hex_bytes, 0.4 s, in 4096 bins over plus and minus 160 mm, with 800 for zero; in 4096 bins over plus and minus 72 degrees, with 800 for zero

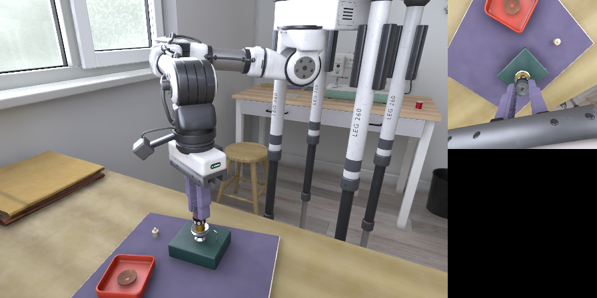R -46 295 437, 1 100 0, -60 0 80, 22. Camera 399, 0 38 92, 100 0 0

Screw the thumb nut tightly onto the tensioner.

8007F68038027FED55DEB
